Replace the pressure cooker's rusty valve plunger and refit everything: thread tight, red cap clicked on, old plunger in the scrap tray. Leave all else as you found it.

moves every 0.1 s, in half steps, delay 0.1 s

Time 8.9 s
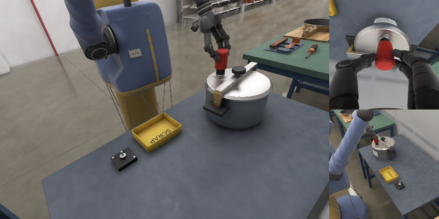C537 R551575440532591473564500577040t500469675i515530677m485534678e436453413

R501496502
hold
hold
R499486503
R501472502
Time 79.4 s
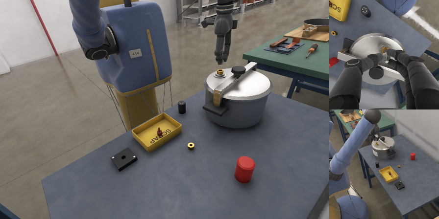C537 R551579438501600500542500591009t500486675i515516677m485520677e447464405

R499522503
R502518503
R502516503
R502514503
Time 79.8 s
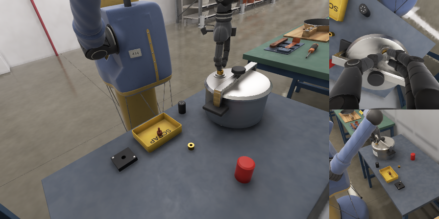C537 R551586438500600500542500591009t500486675i515516677m485520677e449467403

R499508503
hold
hold
hold
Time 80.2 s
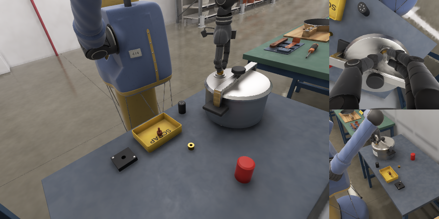C537 R551588438501600500542499591009t500486675i515515677m485520677e450468402

R499500503t500518492i500482492
R499502503
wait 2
Rt500509497i500491497m500492498
Rt500500499i500500501m500499500
R501500502t500499500i500501500m500501500
R501500502t500498500i500503500m500503500
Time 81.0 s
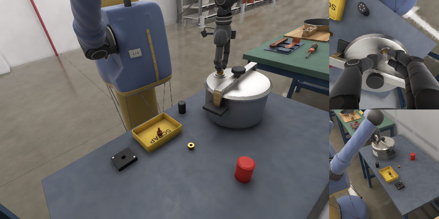C537 R551588438501600500542499591011t500485676i515516678m485520677e450468402

R501498502t500497500i500504500m500504500
R500494504t500491500i500507500m500507500
R500484504t500490500i500508500m500508500
R499474503t500493501m500504501
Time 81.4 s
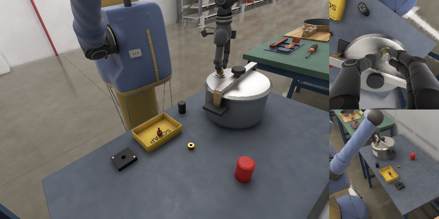C537 R551588438501600500542500591022t500479676i515521678m485526677e450468402

R501460502i500503501m500499501
R500450500m500496501e487478520
R495456491498502501500t500499500
R484468477496504498500m500498500
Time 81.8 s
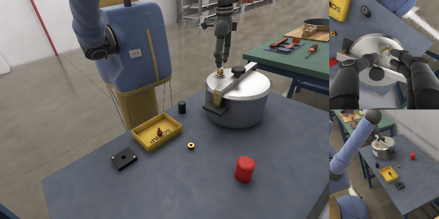C537 R551579437501600500542500591030t500474677i515526678m485527678e447465404

R469480453494504490500
R453486431488506481500e407496463
R442492418483508473500e385500458
R439498416480510468500e373508454
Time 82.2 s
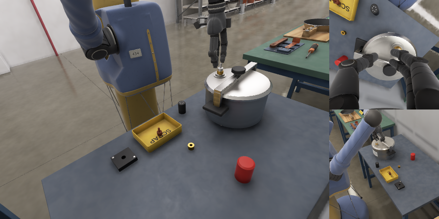C537 R544576425510599494546501589030t500473677i515526678m485526678e434462401

R439506416480512468500e375520450
R440512415481512469500e382530450
R445520414488512477500e395538452
R445528414496512486500e410544457
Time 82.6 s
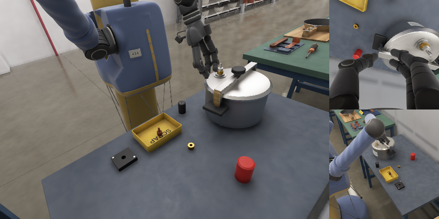C537 R531577406532593479553501585030t500473677i515526678m485526678e408466391

R447536418501512494500e423548458
R448542419503514498500e435552460
R453552423507514503500e453552461
R457562430511514510500e474550462
